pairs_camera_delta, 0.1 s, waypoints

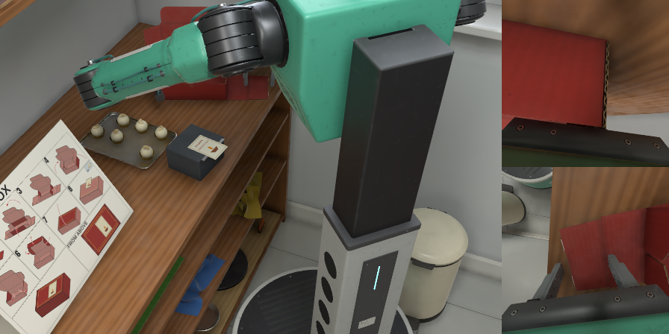R 26 -269 1953, -2 72 70, -100 -4 0, 72. L -282 -293 1976, 1 3 100, -100 -1 1, 6. Base. Camera 1999, -1 -72 -69

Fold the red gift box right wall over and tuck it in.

R: position x=+2 y=+8 z=+8 rotation rx=+0.0 ry=+0.2 rz=-0.3 | L: position x=-2 y=+7 z=+7 rotation rx=+0.8 ry=-0.3 rz=-0.2 grip=+1 | base forward=+0 left=+0 turn_left=+0.0
